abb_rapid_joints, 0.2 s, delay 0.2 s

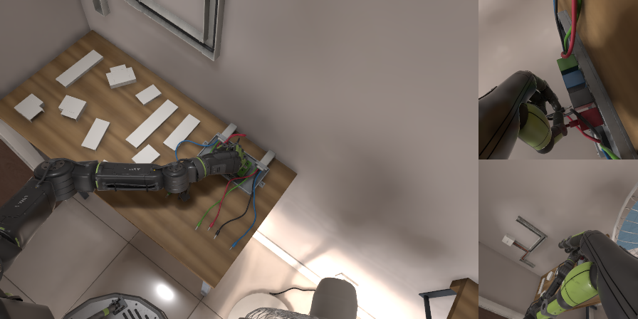R joints -6 69 40 139 -55 41 -109, 307 -169 384, -11 99 -1, 99 11 -1, 96, tips 15 -12 123, 21 106 124, 4 106 125, -13 107 122, -28 104 102. L joints 46 37 -53 86 -5 -36 -10, 693 250 61, 78 52 -34, -57 82 -7, 0, tips 17 -38 106, 19 -54 109, 6 -45 62, -11 -43 56, -22 -42 51. Torso joints 400. Base. Camera 321 -88 1043, 33 27 -90, 80 -59 11
T_ROB_R: MoveAbsJ [-6.3,68.7,39.9,139.1,-55.1,41.1,-108.8], vmax, fine, tool0;
T_ROB_R: g_MoveTo 96.0;
T_ROB_R: Set_thumb [14.9,-12.0,123.1];
T_ROB_R: Set_index [21.1,105.6,124.2];
T_ROB_R: Set_middle [3.9,106.3,125.3];
T_ROB_R: Set_ring [-12.5,106.7,121.6];
T_ROB_R: Set_little [-28.1,104.4,102.2];
T_ROB_L: MoveAbsJ [46.2,37.4,-52.8,86.5,-5.5,-36.0,-10.1], vmax, fine, tool0;
T_ROB_L: g_MoveTo 0.0;
T_ROB_L: Set_thumb [17.2,-38.2,106.2];
T_ROB_L: Set_index [18.8,-54.4,108.8];
T_ROB_L: Set_middle [6.3,-45.4,62.1];
T_ROB_L: Set_ring [-10.7,-43.0,55.6];
T_ROB_L: Set_little [-22.1,-42.4,50.6];
Set_torso [399.6];
Set_base [0.0,0.0,0.0];

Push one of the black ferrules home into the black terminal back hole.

T_ROB_L: MoveAbsJ [45.5,37.0,-52.5,85.8,-6.4,-35.3,-9.7], vmax, fine, tool0;
T_ROB_L: g_MoveTo 0.5;
T_ROB_L: Set_thumb [19.2,-53.3,97.1];
T_ROB_L: Set_index [21.9,-39.5,98.6];
T_ROB_L: Set_middle [6.3,-45.4,62.2];
T_ROB_L: Set_ring [-10.7,-42.7,54.7];
T_ROB_L: Set_little [-22.1,-42.2,50.9];
Set_base [-0.1,0.0,0.0];
